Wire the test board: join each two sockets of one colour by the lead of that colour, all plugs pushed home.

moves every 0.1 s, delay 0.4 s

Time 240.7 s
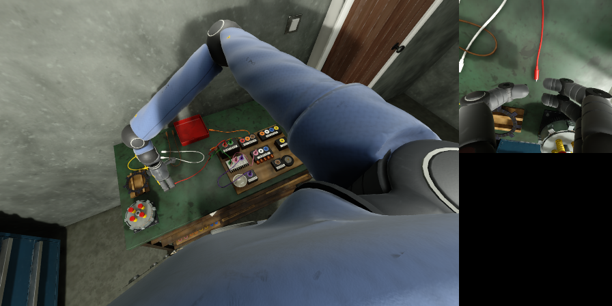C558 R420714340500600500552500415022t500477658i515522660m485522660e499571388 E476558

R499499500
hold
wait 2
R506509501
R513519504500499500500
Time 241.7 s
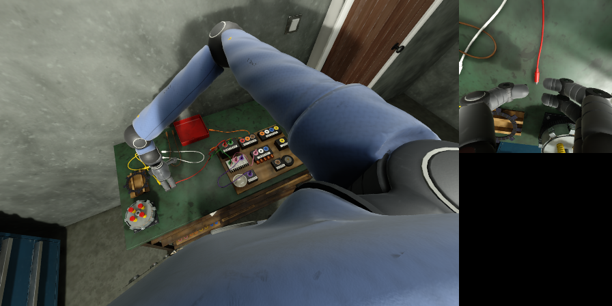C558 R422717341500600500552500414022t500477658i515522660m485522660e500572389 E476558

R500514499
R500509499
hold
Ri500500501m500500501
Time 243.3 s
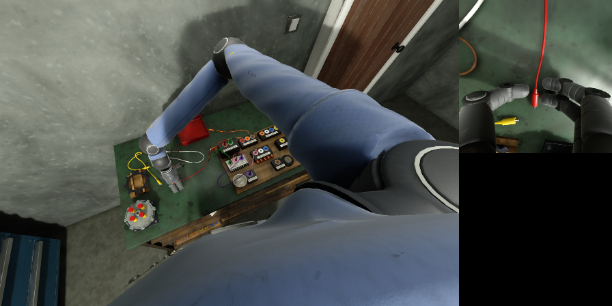C558 R426732343500600500553500415019t500479659i515520660m485520660e502582388 E476558

Rt500506498i500495499m500494499
hold
Rt500506498i500495500m500493499
Rt500507497i500495499
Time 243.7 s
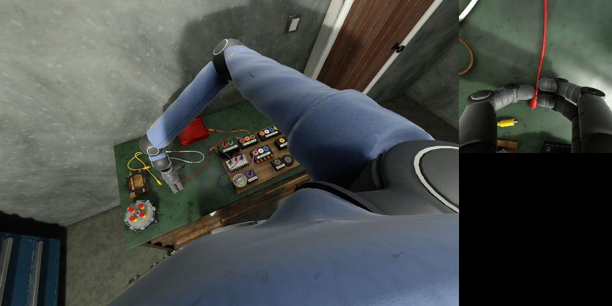C558 R426733342500600500553500415003t500487655i515512656m485513656e502582387 E476558

Rm500492499
R500499499t500508496i500495498m500492498
R500497499
R500493499t500509496i500495498m500491497
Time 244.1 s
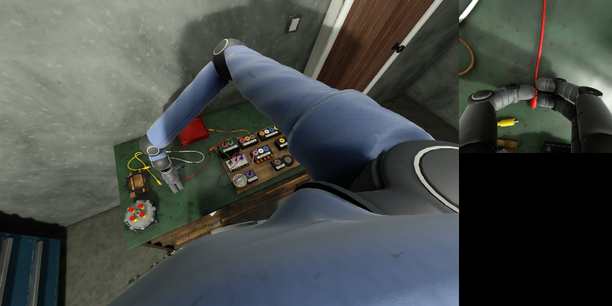C558 R426733342500600500553500415001t500488655i515510657m485512657e502582387 E476558

R500488499t500506498i500497500m500493499
R500479498t500503499i500500501m500496500
R500468498500503500500t500504498i500499500m500495499
R502455500500513503500e517474511
R505448502500522507500t500505497i500497499m500494498e531471515
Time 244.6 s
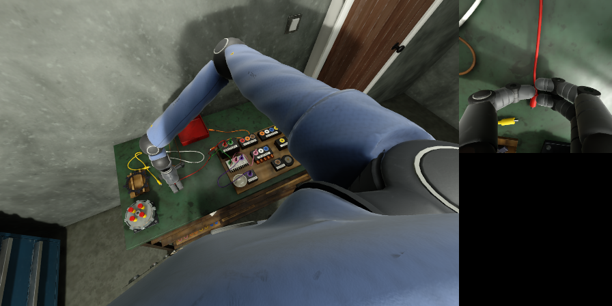C558 R427731342500600500553500415000t500488657i515508657m485512658e503581388 E476558

R509449504499526512500e548472518
R511453505498527516500t500507496i500496498m500493497e563481518
R513459506496526518500t500509495i500495497m500492496e575493515
R514465507495525518500t500510495i500494497m500491496
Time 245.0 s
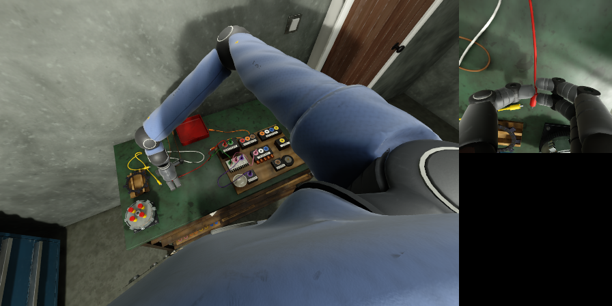C558 R427721342499600500549500413000t500488658i515509659m485512660e507573391 E476558

R514469508494524518500t500511494i500493497m500489495
R515474509493522518500t500511493
R516480509492520517500t500511493
R517483509491519517500i500494496m500488495
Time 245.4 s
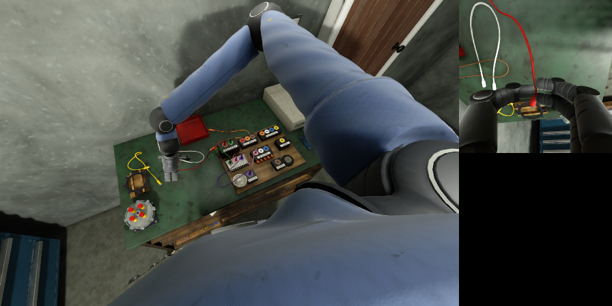C558 R430699345479598502511505401000t500488658i515508659m485512660e532564398 E476558

R518485512490518517500e584521482
R520489513489517517500e583522476
R521491512489517517500e581525471
R523492514486518518500e579525465
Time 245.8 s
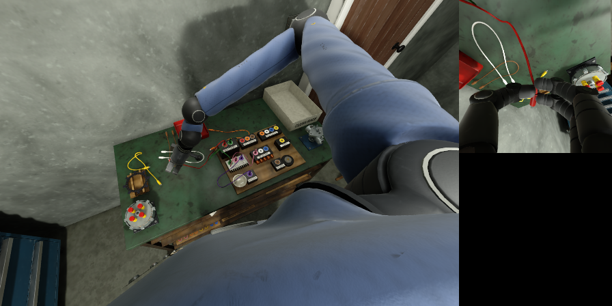C558 R437686349453588505473491404000t500489658i515507659m485511660e565569398 E476558

R526495516484518520500e577521461
R528496518482518522500
R532498521477520523500
R535500523473520524500
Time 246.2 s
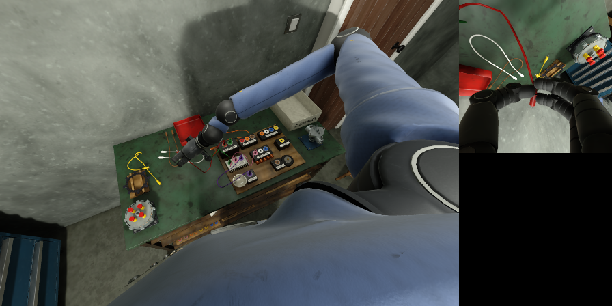C558 R444680355435576507454468418000t500489659i515507659m485511660e597578390 E476558

R536502524471518524500e547509462
R537503524469516523500e536506468
R536502524467514520500
R537502524465513516500
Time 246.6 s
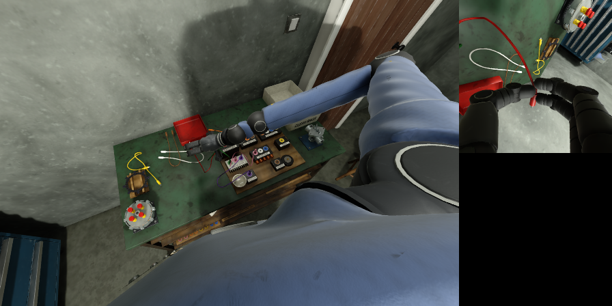C558 R456677363417556508449432448000t500489659i515507658m485511660e627586373 E476558

R538501525464512511500
R539500525463511507500
R539499526463511506500e519486485
R539501526463510505500e516487487
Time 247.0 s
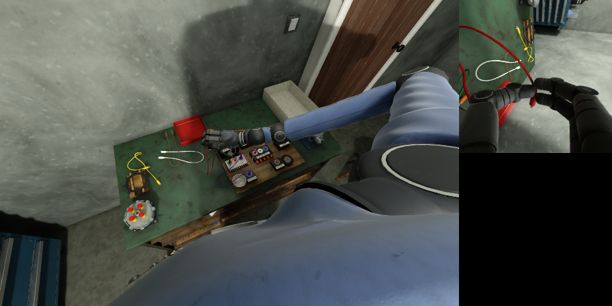C558 R470678374406532510468405500000t500489659i515507658m485511660e643589359 E476558

R539501527464510505500e515488487
R541502528465510504500
R542505528466509504500
R539513527468508504500
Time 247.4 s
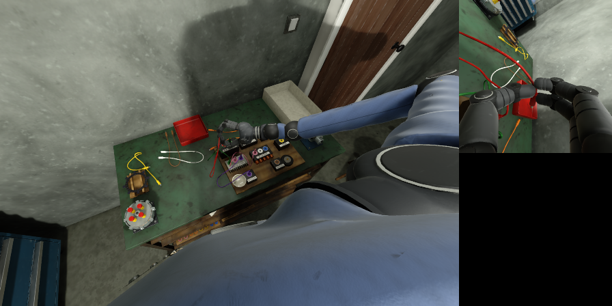C558 R488678386404526511484419556000t500489659i515507658m485511660e652585351 E476558

R530529520471508503500
R519543513476507503500e488522507
R509546506486504502500e483527510
R502541502493502501500e484526508
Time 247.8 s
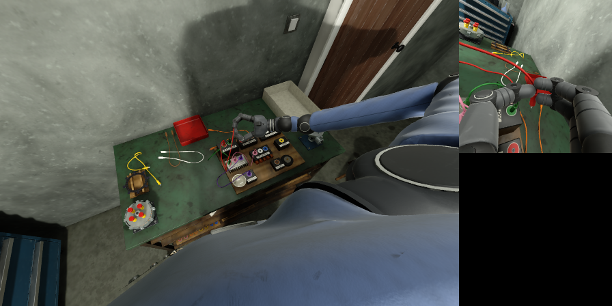C558 R506680399404526511500460592000t500489659i515506658m485511660e658580345 E476558

R500530499
R499518498500501499500i500494497m500489495
R499507498t500510494i500495498m500490495
Rt500507496i500498499m500493497
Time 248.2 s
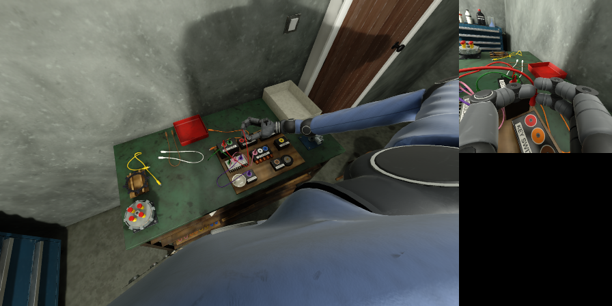C558 R515696406404525510509495599000t500489659i515506658m485511660e654587347 E476558

Rt500506497
Ri500499499m500494497
hold
hold
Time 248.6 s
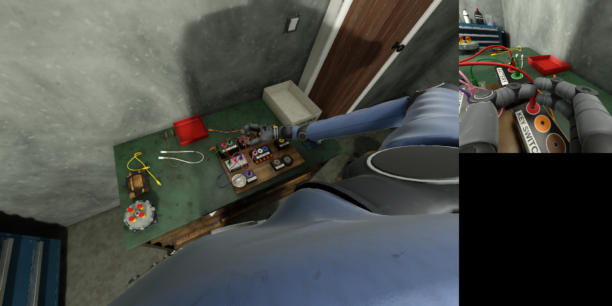C558 R516706406404526510510497599000t500489659i515506658m485511660e651593348 E476558

hold
hold
hold
R500498498
hold
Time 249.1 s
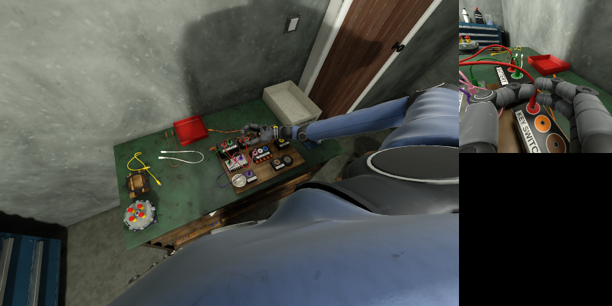C558 R516706406404526510510497599000t500488659i515507659m485511661e651593348 E476558

R499498498
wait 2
R498497500503500500500
R496496501505499500500
hold
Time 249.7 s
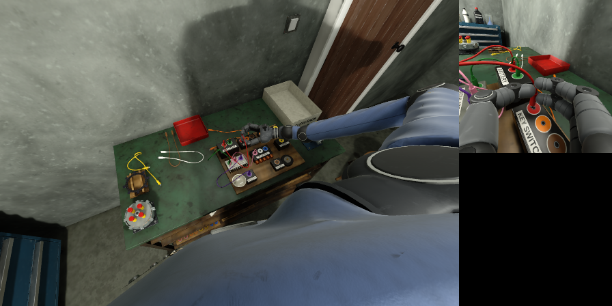C558 R516706406404526510510497599000t500488659i515507659m485511661e651593348 E476558

hold
hold
hold
hold
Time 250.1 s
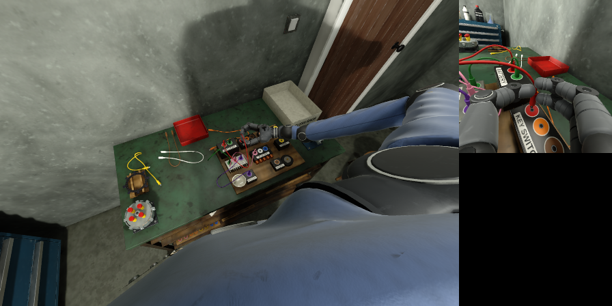C558 R515706407404525511509493599000t500488659i515507659m485511661e651593349 E476558

R500501500
R500504500
R499505500
R498504499
R498503499
R498502499
hold
